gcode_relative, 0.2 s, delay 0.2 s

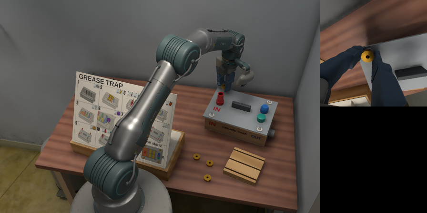R 471 -534 148, 0 0 -100, -92 -39 0, 27. Base. Camera -573 -78 1197, 69 -10 -72, -20 -98 -6

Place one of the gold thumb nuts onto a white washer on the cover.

G91 G1 X0.5 Y0.4 Z-3.5 A0.0 B0.0 C0.0 S21.3
